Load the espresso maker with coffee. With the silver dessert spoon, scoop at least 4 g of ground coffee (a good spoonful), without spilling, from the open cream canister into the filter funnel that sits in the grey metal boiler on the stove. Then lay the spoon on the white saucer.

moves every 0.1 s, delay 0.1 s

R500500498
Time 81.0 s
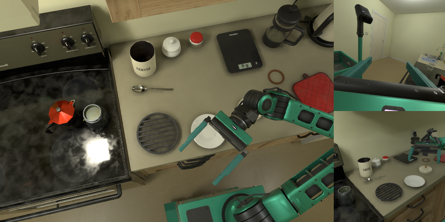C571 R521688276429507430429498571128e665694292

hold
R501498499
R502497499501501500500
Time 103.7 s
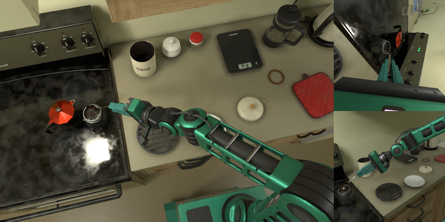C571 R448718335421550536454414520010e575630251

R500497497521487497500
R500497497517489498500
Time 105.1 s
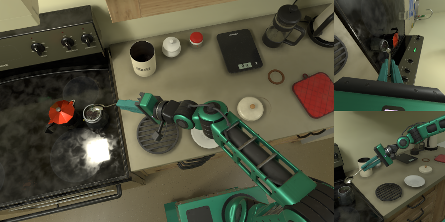C571 R460709334419551528456415528010e575629240

R557495499478496499500
R558496500477496498500e533507549
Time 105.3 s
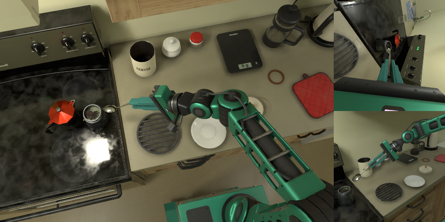C571 R471708334419555519455420540010e577629241

R558500499478496498500e539509554
R560502500478496497500
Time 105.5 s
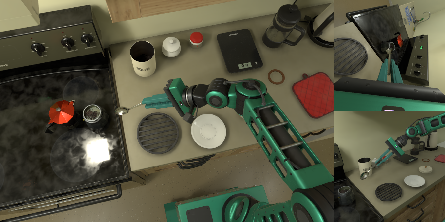C571 R482707334419558508453428551010e580629246

R558507498479496497500
R559511499480495495500
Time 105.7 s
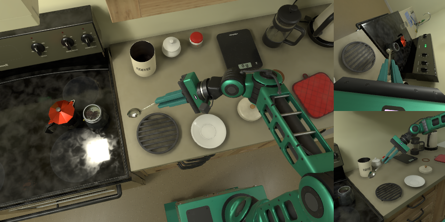C571 R494707334420560497451437560010e587630252

R557514497482494495500
R556517498483494494500
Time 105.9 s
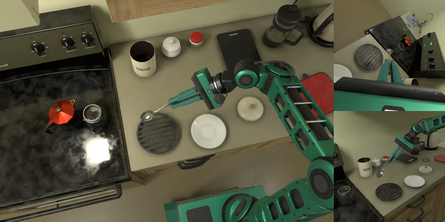C571 R506710334422561487447448567010e594633260

R556522497483494493500
R554525497484493491500e548537558
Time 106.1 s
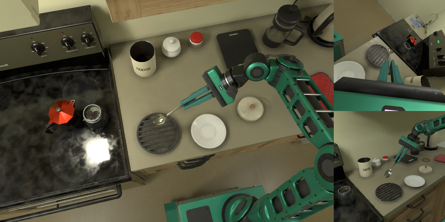C571 R517713334425562476443459571010e602636268

R554528497485492491500e553544557
R552527497486492492500e557550553
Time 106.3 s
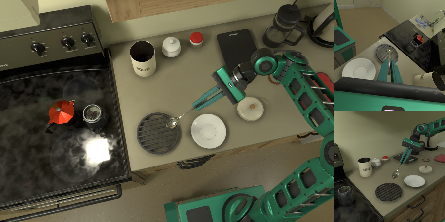C571 R528718334430563466438471573010e610641276

R550528497486493492500e553554551
R548527497487493492500e551558547
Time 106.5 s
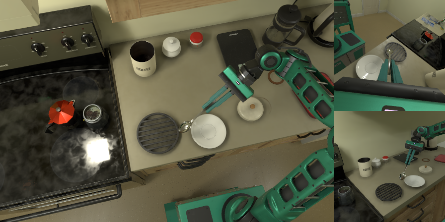C571 R539724333436563457433481572010e620648283

R536521497490495494500e540551538
R525514498493496496500e529542529
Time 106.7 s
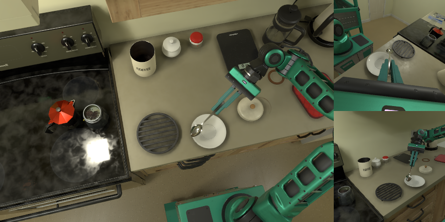C571 R548730333442562448429492570010e631657290

R511506497
hold
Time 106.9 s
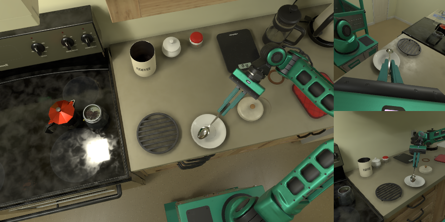C571 R554733333445561443427498568010e637664293

hold
R500499499
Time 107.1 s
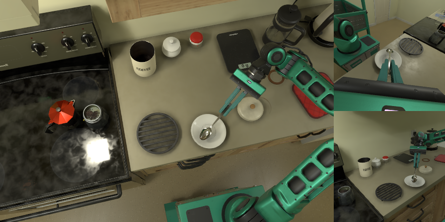C571 R555734333446561442426499568010e638666294

R501499499500500500500
hold
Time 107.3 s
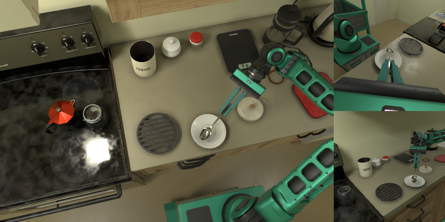C571 R555734333446561442426499568010e638666294

R500502498
R500509498499501500500
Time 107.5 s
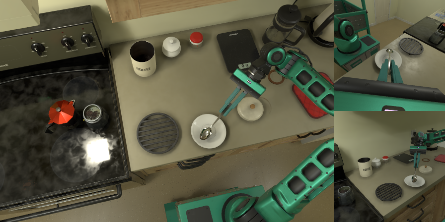C571 R555734333446561442426499568010e639666294

R501515498499501501500
R502518498499501501500
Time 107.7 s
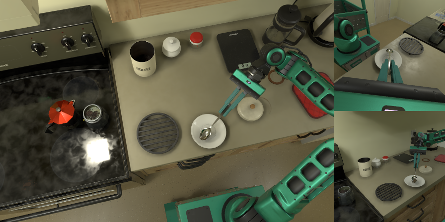C571 R555735333446561442426500568010e637665294

R501517499
R501515500
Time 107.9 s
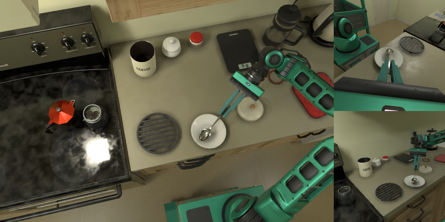C571 R555739333445559441427500568010e635664294

R502514500
R503512501
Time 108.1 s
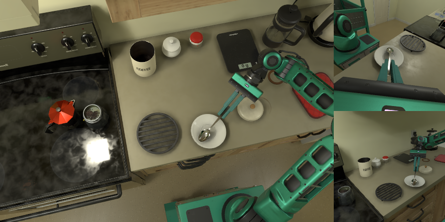C571 R555743333445559441427500568010e633663295

R503512501
R503512502
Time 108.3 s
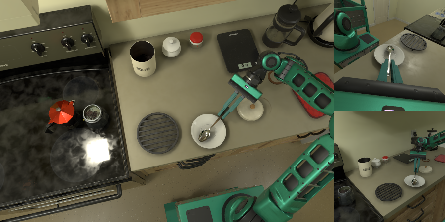C571 R556745333445559441427500568010e631663296

R503512501
R503511501
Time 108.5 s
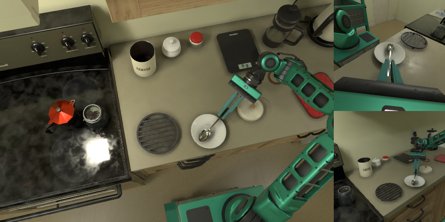C571 R556748334445559441427500568010e630663297

R502507500
R501503500
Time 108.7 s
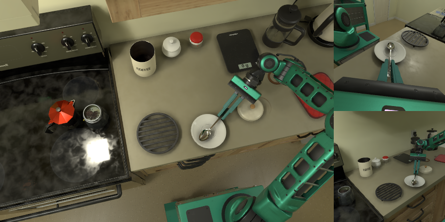C571 R557750334445559441427500568010e629663298

R500500499501500499500
hold
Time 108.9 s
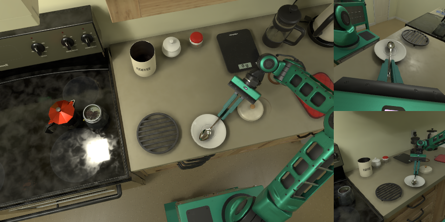C571 R557751334445559441427500568010e628662298

hold
R501500499500500500524
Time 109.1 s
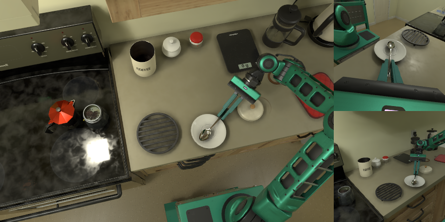C571 R557751334445560442427500568010e628662298

hold
hold
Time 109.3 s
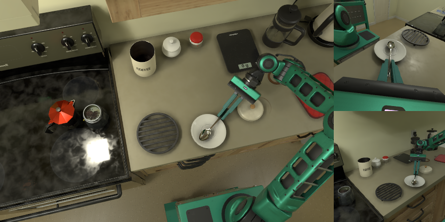C571 R557751334445560442427500568010e628662298

hold
hold
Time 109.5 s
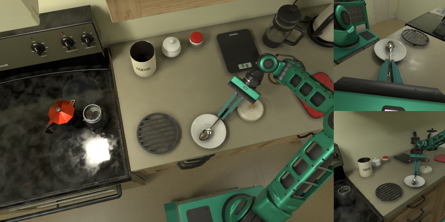C571 R557752335445560442427500568010e628662298

hold
R501495500
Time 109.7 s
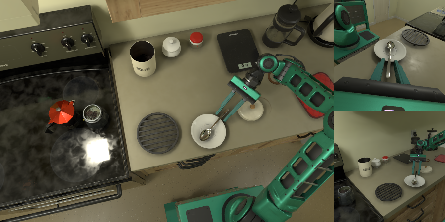C571 R557752335445560442427500568034e628662298

R503488502
R506477505502501499509
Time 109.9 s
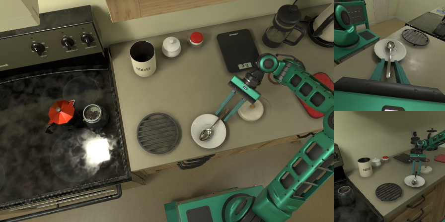C571 R557751335445560442427500568034e628662298

R509465507504500496500
R510456509507500493515
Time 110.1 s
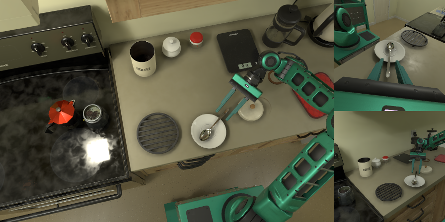C571 R558747336445561442427500569043e631663297

R511453510510500491500
R509458507510500491506
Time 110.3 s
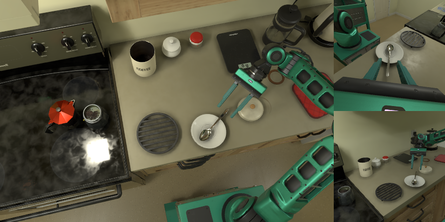C571 R560739338449566445427500569058e634663293

R506470505507500493500e497501504
R504482503504500496500
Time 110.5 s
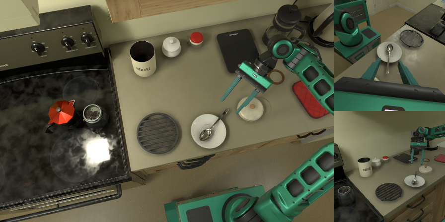C571 R562730340453573451427500569064e634659289

hold
hold
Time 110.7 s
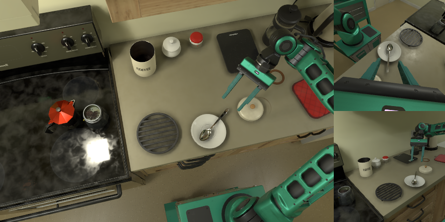C571 R563726341456577453428500569064e634658287

hold
hold
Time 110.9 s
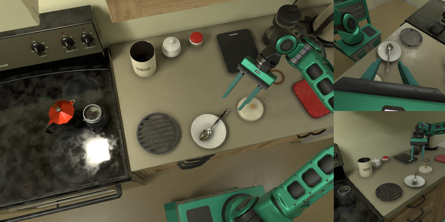C571 R563726341456577453427500569064e634658287

hold
hold
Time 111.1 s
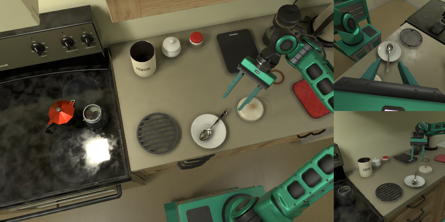C571 R563726341456577453427500569064e634658287

R501499498
hold
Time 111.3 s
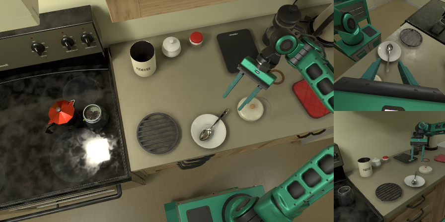C571 R563726341456577453427500569064e634658288

hold
hold
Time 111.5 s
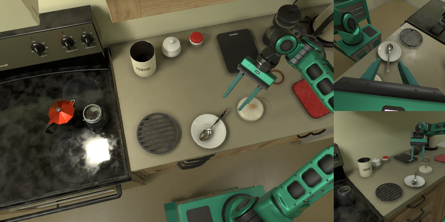C571 R563726341456577453427500569064e634658287

hold
hold
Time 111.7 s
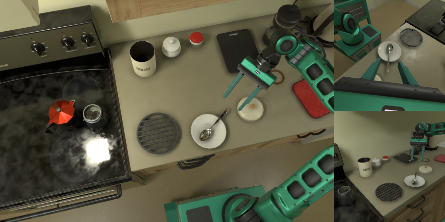C571 R563726341456577453427500569064e634658287

done
